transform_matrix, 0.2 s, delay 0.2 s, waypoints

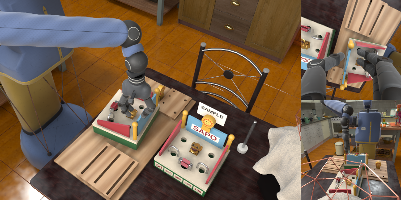R 802 -133 238, 0 0 -100, -97 -26 0, 36, tips 0 -30 177, 15 27 178, -15 29 178. Base. Camera 1229 -756 1139, -34 58 -74, 84 54 3
matrix: 0.262 -0.965 0.002 0.802 -0.965 -0.262 -0.001 -0.133 0.001 -0.002 -1.000 0.238; gripper: 0.036; thumb: 0.000 -0.030 0.177; index: 0.015 0.027 0.178; middle: -0.015 0.029 0.178
base: 0.000 0.000 0.000

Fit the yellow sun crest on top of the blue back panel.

matrix: 0.274 -0.962 0.002 0.784 -0.962 -0.274 -0.004 -0.049 0.004 -0.001 -1.000 0.238; gripper: 0.047; thumb: 0.000 -0.035 0.177; index: 0.015 0.034 0.178; middle: -0.015 0.034 0.178
base: -0.001 0.001 0.000
